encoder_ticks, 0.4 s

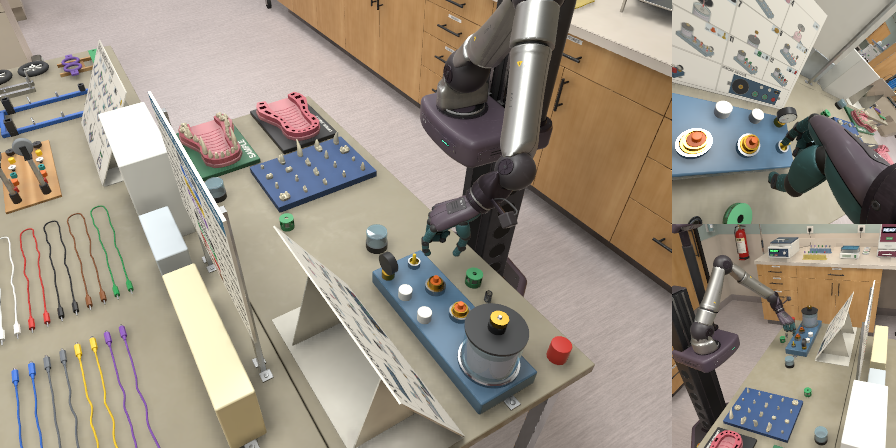R joints -86 41 -22 97 -35 50 115, 337 406 109, 4 -2 -100, 93 -36 5, 30, tips 15 16 124, 15 77 125, 6 44 73, -10 41 62, -22 40 57. Torso joints 677. Base. Camera 793 1079 923, -23 -70 -67, -94 35 -5
1067,2512,1802,3157,1654,2614,3356,30,15,16,124,15,77,125,6,44,73,-10,41,62,-22,40,57,677,0,0,2048

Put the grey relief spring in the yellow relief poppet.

1012,2544,1854,3116,1623,2571,3308,30,15,16,124,15,78,125,6,44,74,-10,41,65,-21,39,59,677,0,0,2048
